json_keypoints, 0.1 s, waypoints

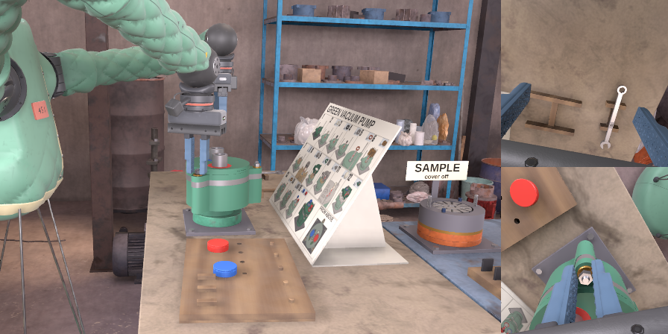R 524 -270 148, 0 0 -100, -94 33 0, 17. L 593 120 207, 0 0 -100, -6 100 0, 110. Camera 508 -1324 389, 12 97 -22, 99 -11 3
{"right": {"points": [524.2, -270.2, 268.4, 541.9, -276.1, 148.4, 506.8, -264.0, 148.4]}, "left": {"points": [592.4, 119.4, 326.8, 588.8, 184.5, 206.9, 596.5, 54.7, 206.6]}}

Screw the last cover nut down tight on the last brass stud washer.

{"right": {"points": [528.0, -270.7, 268.8, 546.1, -267.1, 148.8, 509.6, -273.8, 148.8]}, "left": {"points": [593.1, 119.6, 326.7, 588.7, 184.3, 206.6, 596.6, 54.6, 206.8]}}
